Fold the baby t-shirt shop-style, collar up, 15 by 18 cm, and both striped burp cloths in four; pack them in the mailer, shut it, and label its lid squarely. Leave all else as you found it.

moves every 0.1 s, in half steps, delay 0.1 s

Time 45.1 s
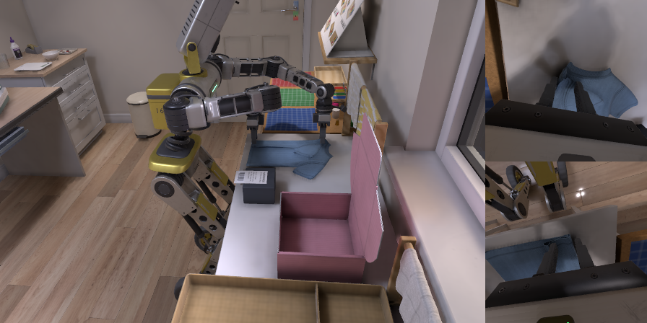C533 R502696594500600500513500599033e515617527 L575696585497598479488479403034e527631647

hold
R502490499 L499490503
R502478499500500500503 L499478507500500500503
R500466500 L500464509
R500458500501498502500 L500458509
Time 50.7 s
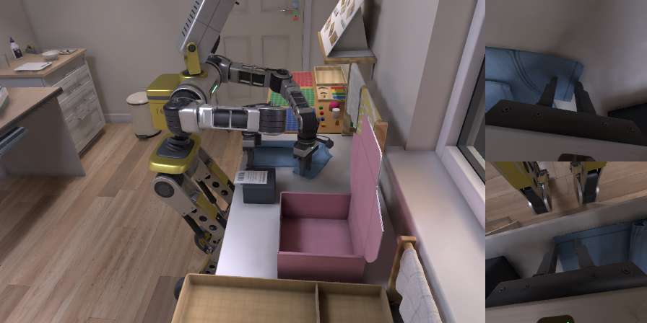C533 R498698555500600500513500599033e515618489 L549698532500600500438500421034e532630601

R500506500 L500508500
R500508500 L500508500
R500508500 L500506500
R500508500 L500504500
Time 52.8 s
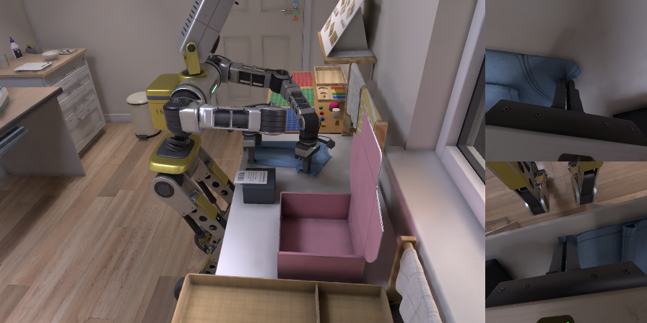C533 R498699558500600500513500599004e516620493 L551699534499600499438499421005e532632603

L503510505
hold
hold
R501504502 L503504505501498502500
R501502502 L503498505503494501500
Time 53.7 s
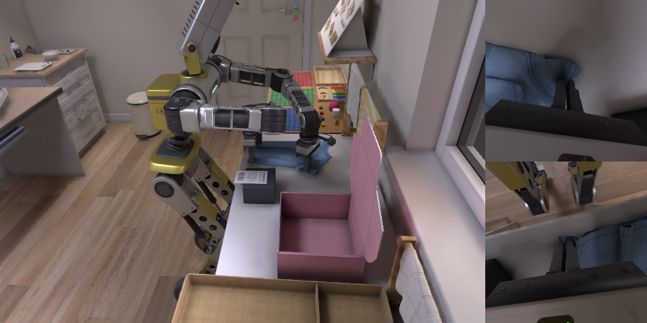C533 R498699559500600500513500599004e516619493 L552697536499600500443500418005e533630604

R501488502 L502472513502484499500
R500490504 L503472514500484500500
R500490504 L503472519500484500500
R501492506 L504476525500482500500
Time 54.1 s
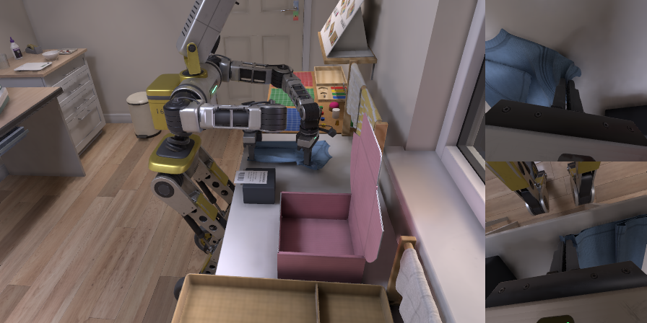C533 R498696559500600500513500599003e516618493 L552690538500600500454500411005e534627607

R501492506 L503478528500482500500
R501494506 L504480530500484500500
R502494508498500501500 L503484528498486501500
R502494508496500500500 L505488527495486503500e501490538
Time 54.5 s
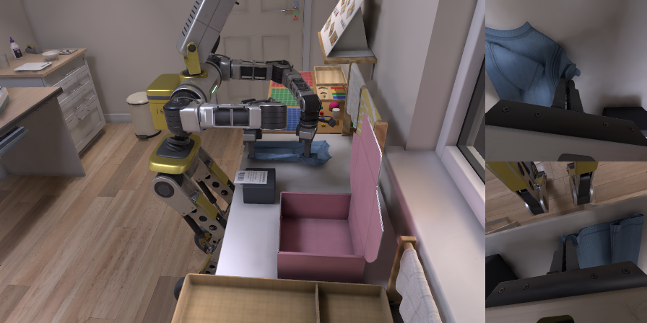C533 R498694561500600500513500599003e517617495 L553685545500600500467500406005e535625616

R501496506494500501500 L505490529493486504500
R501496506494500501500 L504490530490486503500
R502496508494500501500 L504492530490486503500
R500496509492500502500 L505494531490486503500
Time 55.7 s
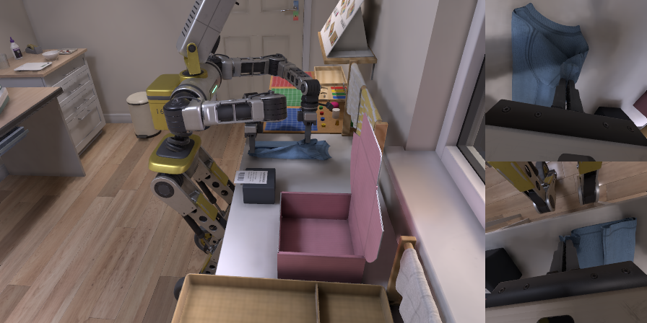C533 R499693566497599485513515598003e518616507 L556682564495598479498479402005e530627642

R501502506492500502500 L504512530489486505500
R501504506492500502500 L505514527489486505500
R499504507492500502500 L504516525489486505500
R501506506492500502500 L504520525490486507500
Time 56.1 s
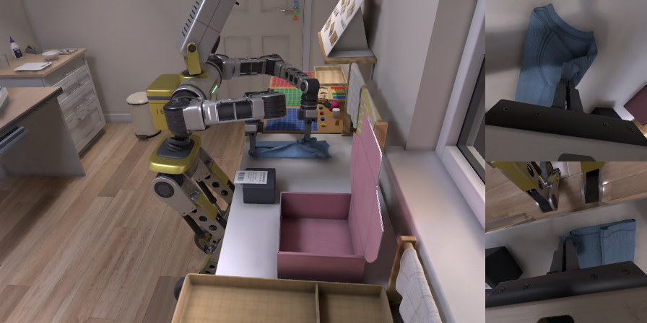C533 R499693567496598479513521597003e518617512 L557685571494595470509471405004e526630651

R501508506489500501500 L503522523488484508500
R500508504489500501500 L503522519488484508500e483508524
R499508503492500502500 L503524514488484508500
R501508502492500502500 L504526512488484508500
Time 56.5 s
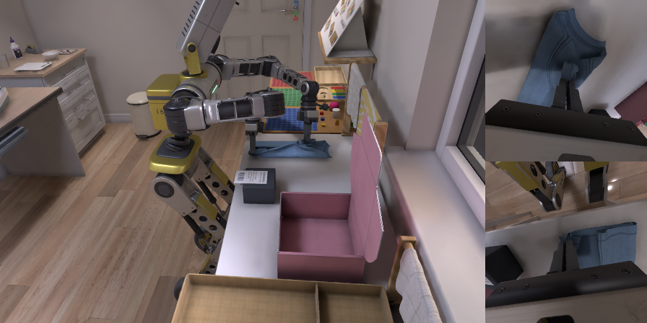C533 R500694568495596472513528595003e517618517 L557689576493592461522464409004e522633657

R501508502492500502500 L501528511489486510500
R501508502492500502500 L500524509491488509500
R501506502494500501500 L502518504494490505500
R500504500496500500500 L501512502495494503500
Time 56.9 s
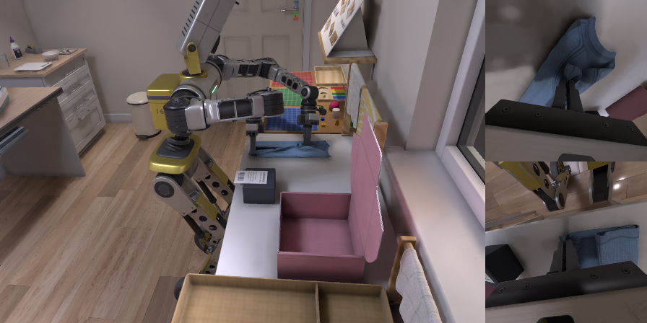C533 R500696569494594467512534593003e516619521 L558695578491588453534459416004e519636660

L500506500
R500502500
hold
hold
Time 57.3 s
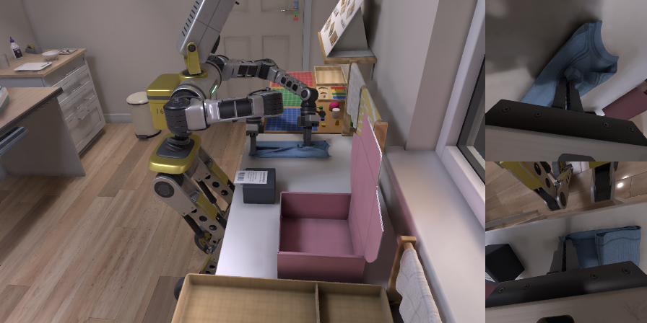C533 R500697569494593465512536593003e516619522 L558697578491587451537457418004e518637661

hold
R500496500 L500498500
R500490500 L499494498
R500486500 L500488496500502500500
R498482501 L500484496502502499500
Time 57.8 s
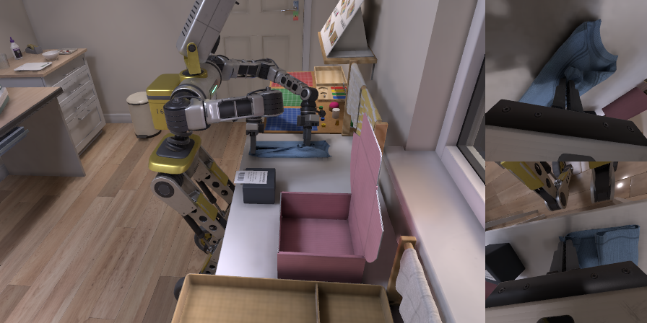C533 R500695569494593465512536593003e516619522 L558696578491587451537457418004e518637661

R498478501498500501500 L499482494501502497500
R500478500 L499480489501504497500
R500480500 L499480489501504497500
R500482500497500499500 L498482487501504497500
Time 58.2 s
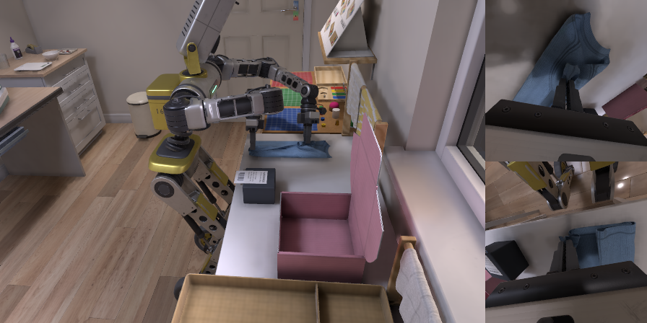C533 R500691569494593464512536592003e516617522 L557691576491587452534457416004e519636660

R500486500 L498484487501504497500
R500490500 L498484487501504497500
R499494498496500502500 L497486486501504497500
R499498498494500501500 L498488483501504497500
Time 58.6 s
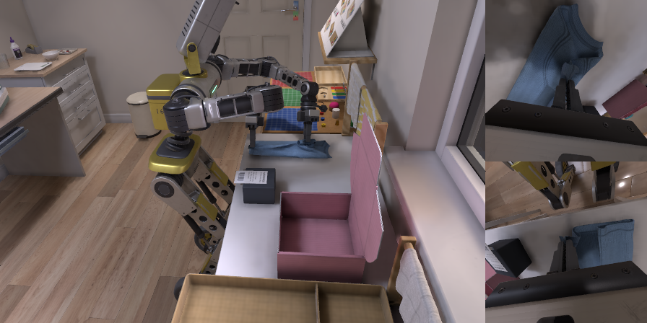C533 R500688569494593463512537592003e516615522 L557688573492588453531457415004e520634659

R500500496492500502500 L499488480501504497500
R499500494492500502500 L497488477501506497500
R498502492492500502500 L496490475499506498500
R498502492492500502500 L498492474498506496500
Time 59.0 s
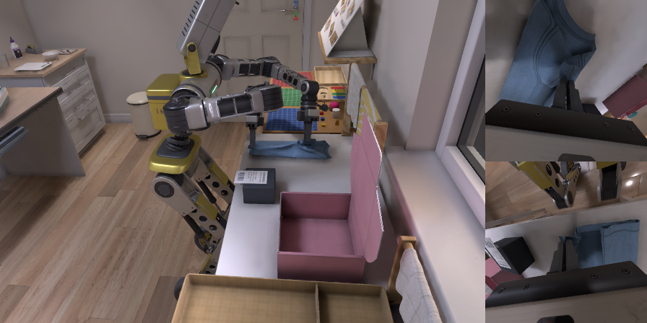C533 R499688568493590458511543590003e516615524 L556685568492588454526457413004e523634656

R498502492492500502500 L500492478498506496500
R498502492491500500500 L499494480499504498500
R499502494491500500500 L498496487497502499500
R499502494492500502500 L498500496496502500500
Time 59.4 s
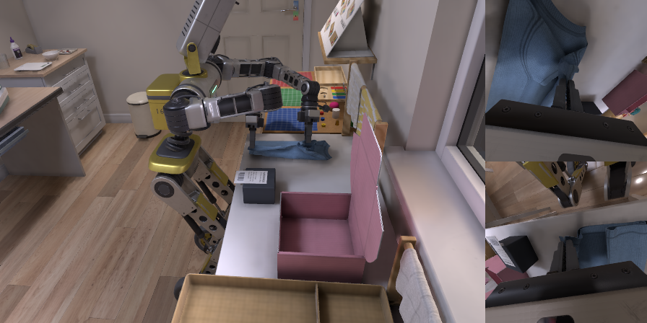C533 R499688566492588452511548587003e515616525 L556684564492588453522456413004e525634652

R499506494492500502500 L499506503493498504500
R499508494492500502500 L502512508491494504500
R500510496492500502500 L502518513489492505500e486508521
R500510496491500500500 L502520513489492505500
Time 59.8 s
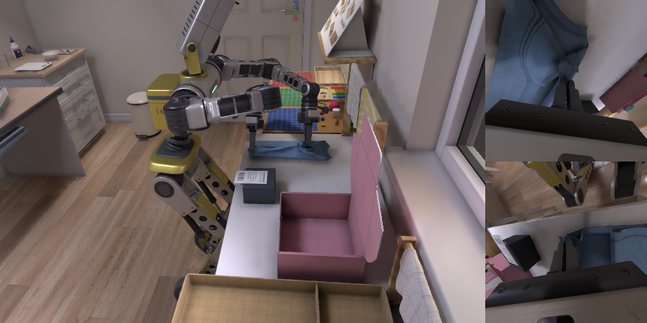C533 R499690565491584447510553584003e515617527 L556685565491585448525451416004e523635654

R498510496491498500500 L502520513489494505500
R499510498494500501500 L503516510489496505500
R500510500496500502500 L503518510492494506500
R501510502498500501500 L502518508494494505500
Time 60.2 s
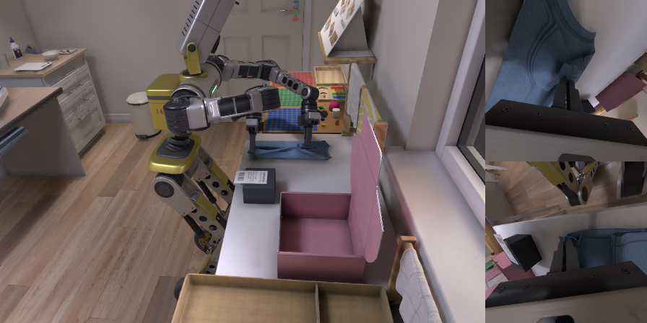C533 R499692564490581443510558581003e514619530 L557690567490580441533446422004e520639658

R500510504497500499500e498524501 L500516509493496504500
R500510504e498536501 L501516511491496504500
R502510504498500501500e498530501 L503516510494496505500
R503508505498500501500e497528499 L499514507496496504500
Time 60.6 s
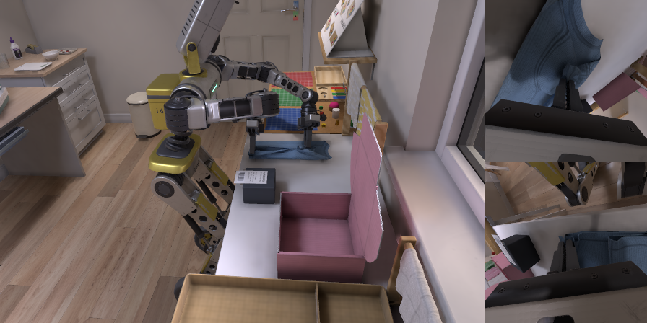C533 R499695565490580441510559580003e514625531 L557694570489576436537443426004e517641660

R500506504e497522499 L500508504495496503500
R499504503e497518504 L499506503
R501502502 L501504502498500501500
R500500500498500501500
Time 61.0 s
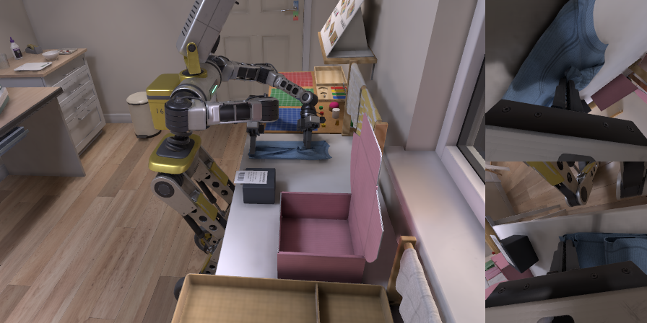C533 R499696566490580441510560580003e513629531 L557695570489574434539442428004e516642660

R500500500 L500500500
hold
hold
L501498502500500500508
L500494504500500500525
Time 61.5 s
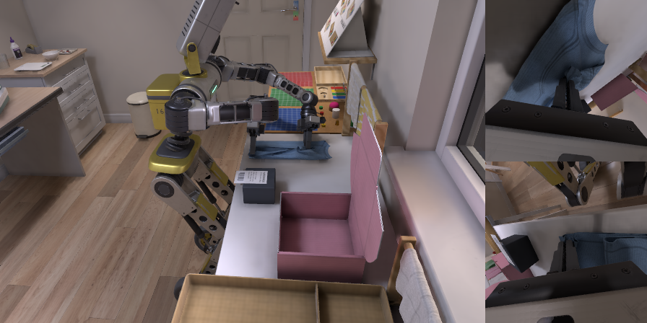C533 R499696566490580441509560579003e513629531 L557695570489574434539442428004e516642660

L501490506
L500492509
L500492513
L498494519500500500503
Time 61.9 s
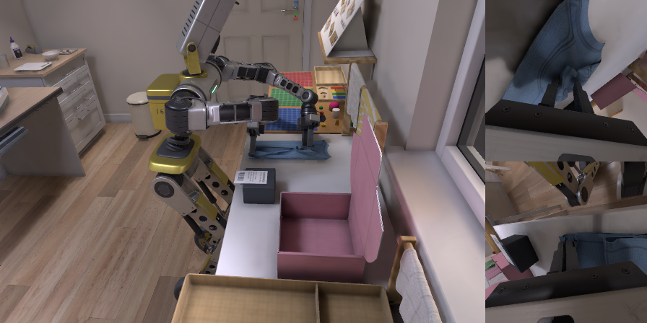C533 R499696566490580441509560579003e513629531 L557694572489574434539442428029e515641662

L496496520
L496496522
L497494521
L496492520502502499500
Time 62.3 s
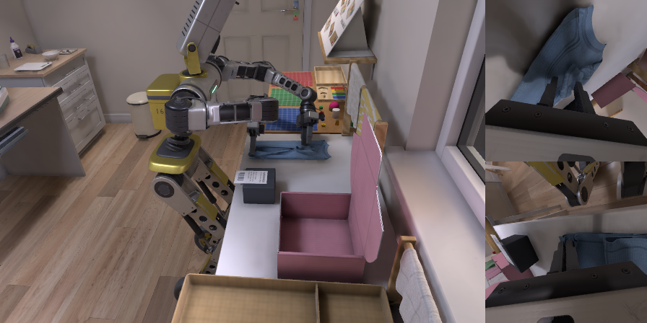C533 R499696566490580441509560579003e513629531 L556693576489574434539442429032e514641664

L497492517503504496500
L499490516504508494503
L498490519504508494500
L498488519503508492500
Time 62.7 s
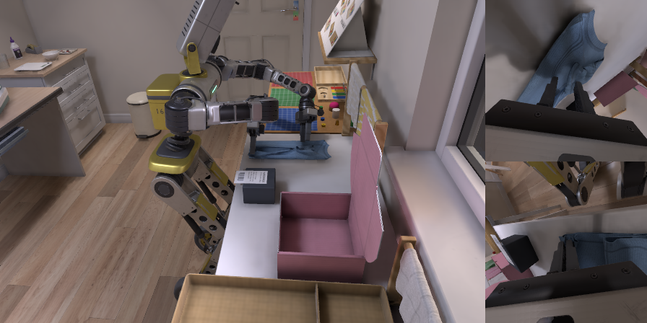C533 R499696566490580441509560579003e513629531 L556691580489576435535442426035e512639667

L499486516503508492500
L499486516505508493500
L499486516505508493500
L498484514504508494500
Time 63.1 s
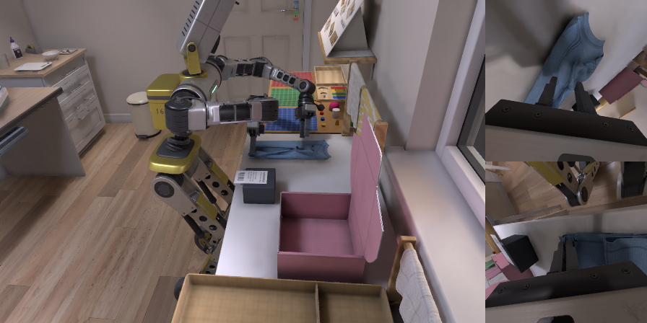C533 R499696566490580441509560579003e513629531 L556687584489578439526443422035e511636669

L498482514504508494500
L498484514504508494500
L499484512504508494500
L498482510503508492500
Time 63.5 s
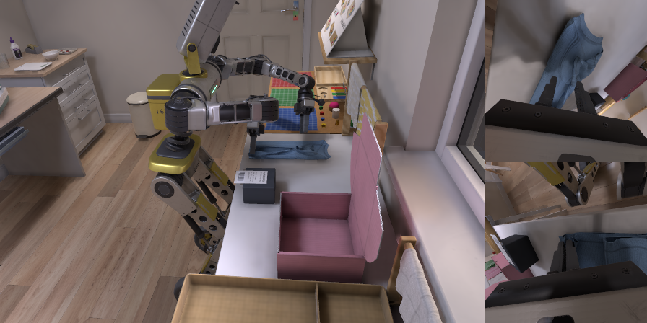C533 R499696566490580441509560579003e513629531 L555684587490580441519444420035e510635671

L498482510503508492500
L496484511505508493500
L497484508505510493500
L496482506504510494500
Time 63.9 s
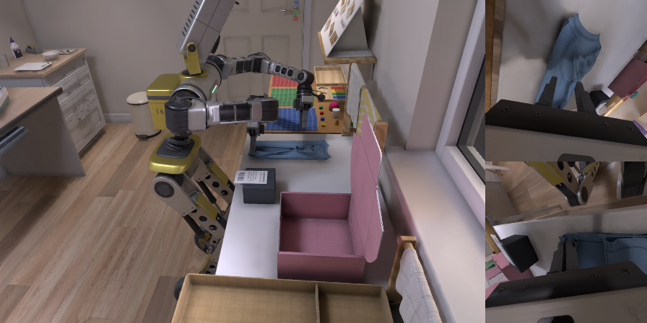C533 R499696566490580441509560579003e513629531 L555680590491583444511445417035e509633672

L497482508504510494500
L496482509503512492500
L496480506503512492500
L496480506504510494500
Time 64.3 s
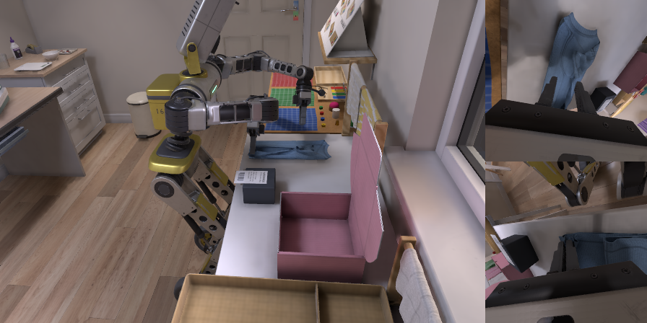C533 R499696566490580441509560579003e513629531 L554676591491585447500447415035e509631673

L496482504504510494500
L497486504504508494500e501488502
L497490504502506495500e499490503
L498492501501504497500e499490503
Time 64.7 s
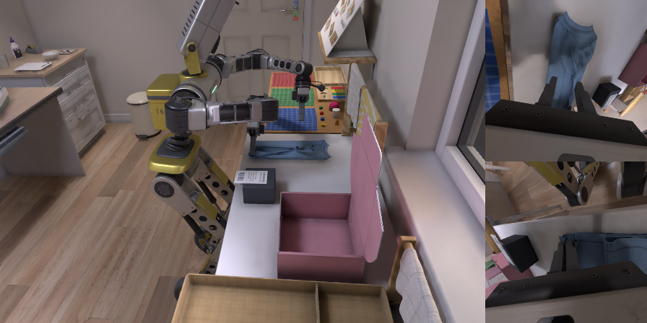C533 R499696566490580441509560579003e513629531 L553672592492586450491450414035e509628673

Le502496499
hold
L500500500
hold
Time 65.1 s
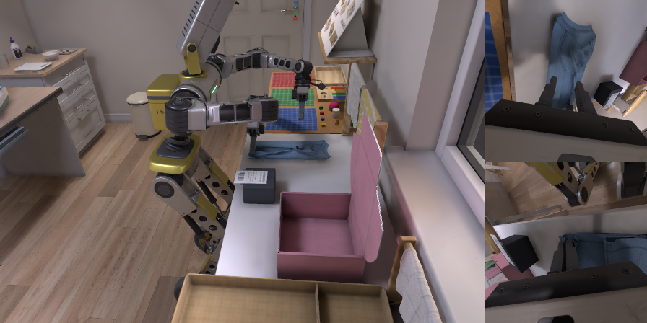C533 R499696566490580441509560579003e513629531 L553671593492587451490450414035e509628673

hold
L499500494500500500497
L500500487
L501502479503498501500
L503504474504494503494
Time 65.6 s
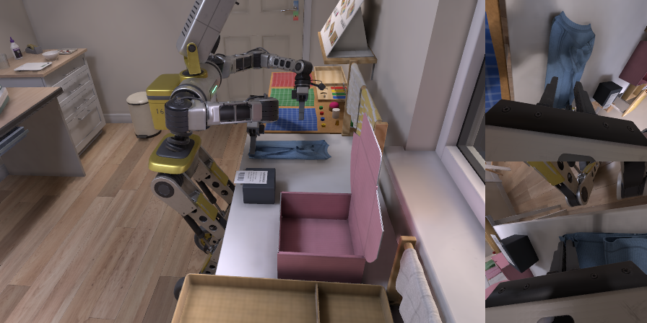C533 R499696566490580441509560579003e513629531 L553671591492587451490450414032e510628672

L501504466
L502504463503496501497
L503506465504494503500
L503508465504494503496
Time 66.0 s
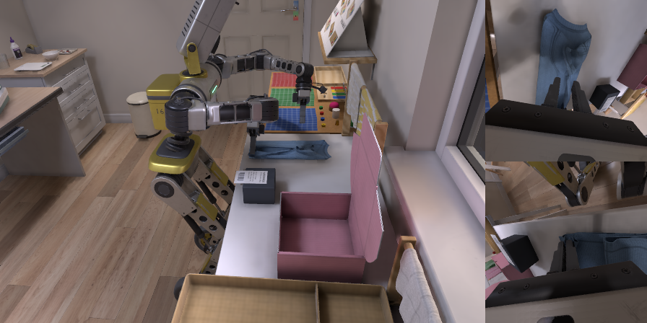C533 R499696566490580441509560579003e513629531 L553672583492588453494452412023e515629667

L502510468503494501500
L503512470501494502496
L503514470502494504500
L501514470504494503497
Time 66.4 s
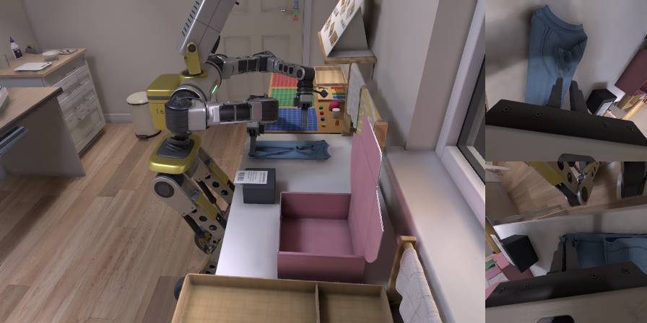C533 R499696566490580441509560579003e513629531 L554674577493588454498454411015e518630663

L503514474503494501500
L504514476501496502497
L502518477504496503500
L500518478504494503500
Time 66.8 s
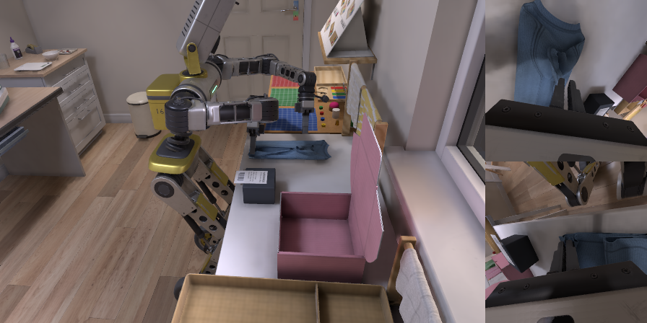C533 R499696566490580441509560579003e513629531 L554678570493589456503456410008e522632656

L501516479504494503500
L502518481504494503492
L503518483
L501520484501496502500
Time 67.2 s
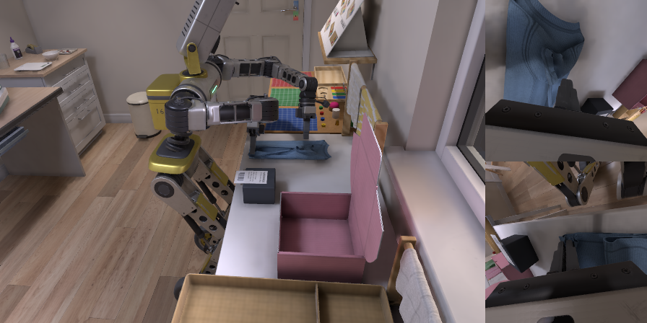C533 R499696566490580441509560579003e513629531 L555682566493590458508458409000e524633653

L502522486501496502500
L501524484501496502500e506504486
L504528485
L503530487
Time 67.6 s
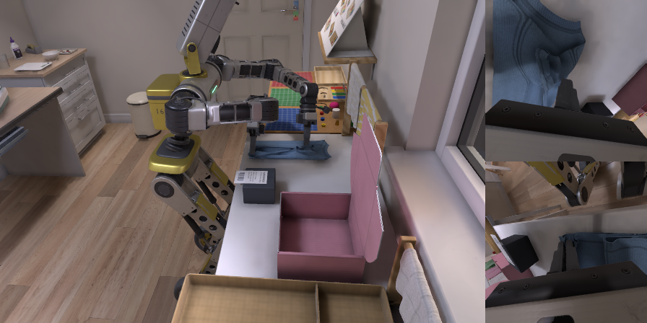C533 R499696566490580441509560579003e513629531 L555686563493591458511459409000e526635650

L500530491
L501526497
L500520509
L501512520
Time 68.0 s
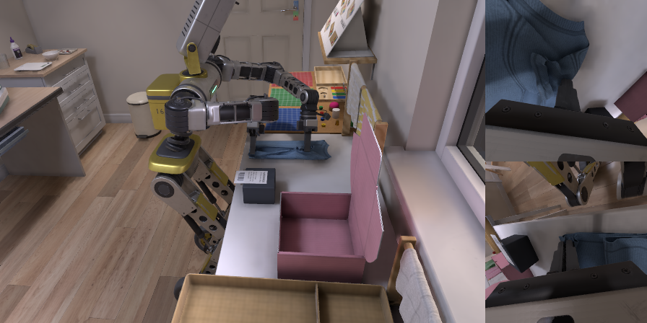C533 R499696566490580441509560579003e513629531 L555693561493591458511459409000e526638647

L499508530
L499508534
L499506534
L499504534
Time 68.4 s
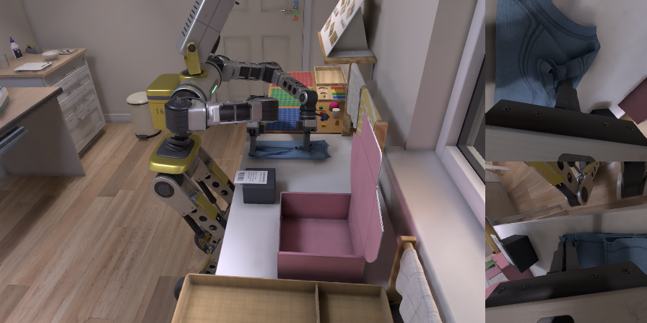C533 R499696566490580441509560579003e513629531 L555695568493591458511459409000e523638653

L498504532
L499504530
L499502530
L498502532
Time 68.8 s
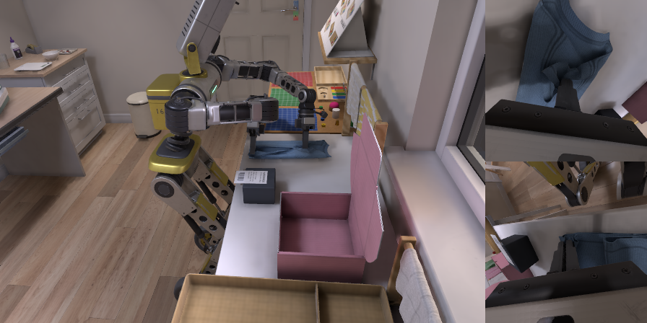C533 R499696566490580441509560579003e513629531 L555696574493591458511459409000e520638657

L498500532
L499500534
L498500532
L496500529e488488520
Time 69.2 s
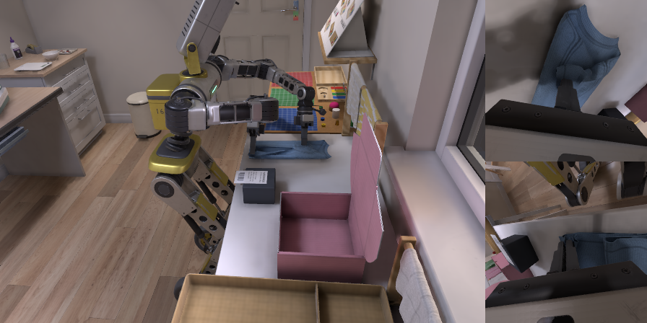C533 R499696566490580441509560579003e513629531 L555696582493591458511459409000e516637663

L497498526
L498492523
L496484522
L495476521
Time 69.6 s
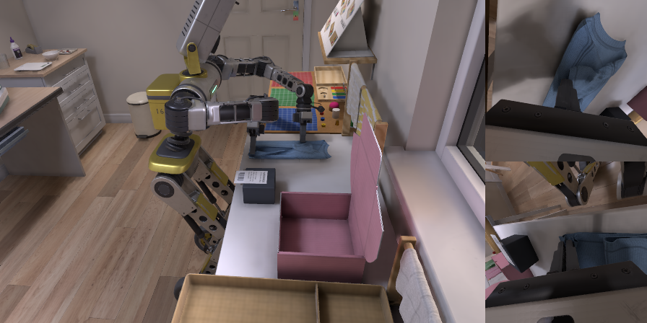C533 R499696566490580441509560579003e513629531 L554695587493591458511459409000e514636666

L496472518
L495470516
L493468513499502498500
L494470510498506496500
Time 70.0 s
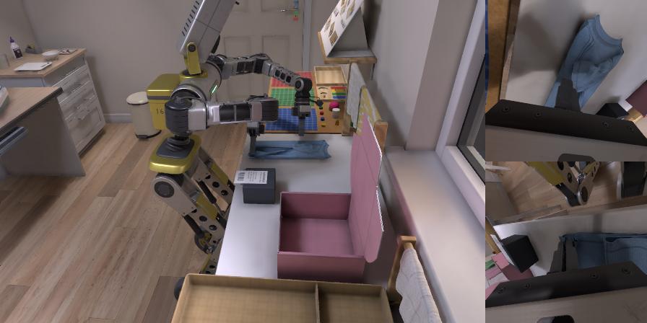C533 R499696566490580441509560579003e513629531 L553690591493591458511459409000e511633670

L493472508496508497500
L492472506494510496500
L491472504496512496500
L491470504496512496500
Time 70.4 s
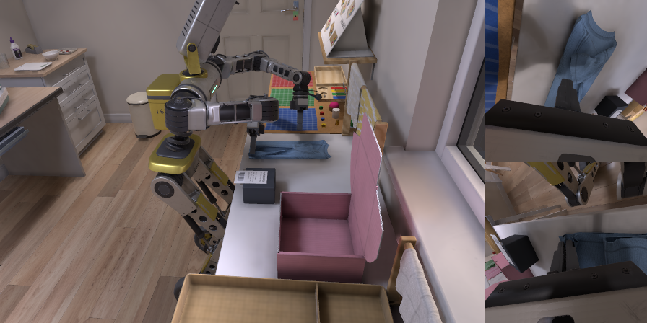C533 R499696566490580441509560579003e513629531 L551683593493590456505456410000e509631673

L491470504493512495500
L490470503493512495500
L490474503496510496500
L492478502496508497500
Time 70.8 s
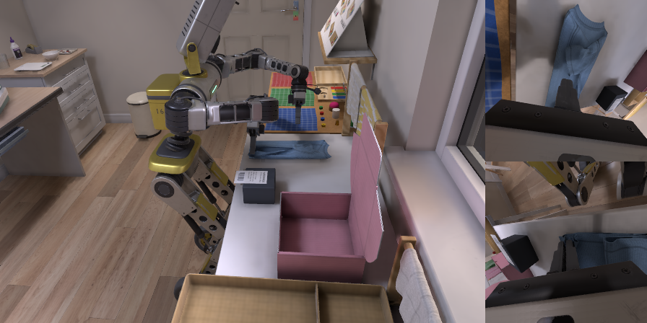C533 R499696566490580441509560579003e513629531 L549676594493588453495452412000e507629675

L494482501496506497500
L496486500497504499500
hold
L500498500500502500500
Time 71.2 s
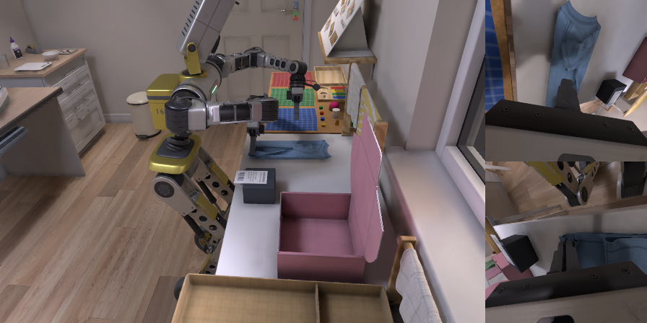C533 R499696566490580441509560579003e513629531 L548672594492587451490450414000e506628676

hold
hold
hold
R500496500500500500514
R500492500502500499525
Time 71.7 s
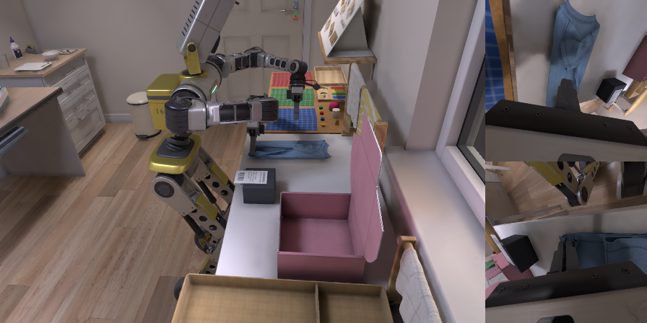C533 R499696566490580441509560579003e513629531 L548672594492587451489450414000e506628676

R500490504506500499500
R503490510510500497500
R504488512514502497500
R501484511517502498500
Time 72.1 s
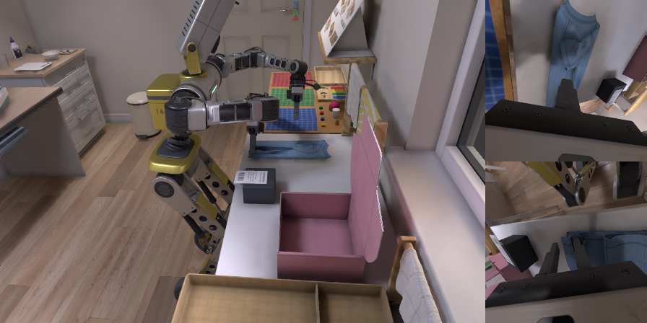C533 R499694567491582444510557582028e514627530 L548672594492587451489450414000e506628676

R502482508517500498500
R503480505516500496503
R500478504516500496503
R500480504514500497500
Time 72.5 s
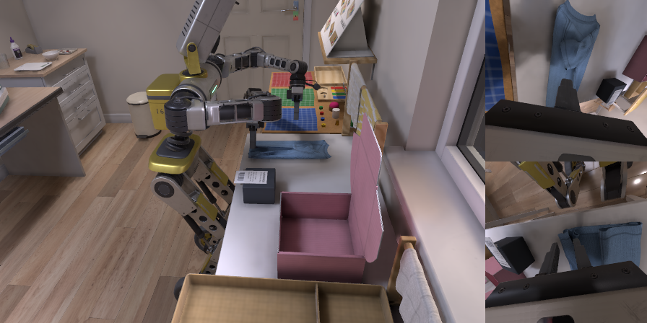C533 R500689569493590457512544589031e516624523 L548672594492587451489450414000e506628676

R502484504513500498500
R500486500513500498500
R500486496513500498500
R501486493513500498500
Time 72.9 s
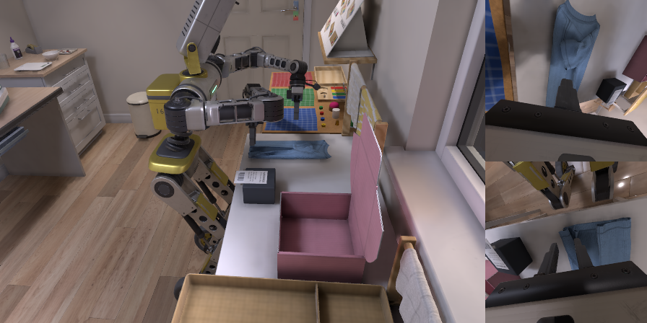C533 R500686570494594465512535593031e517622519 L548672594492587451489450414000e506628676

R499488489511500499500
R499490485511500499500
R500490482511500499500
R499492480510500497500
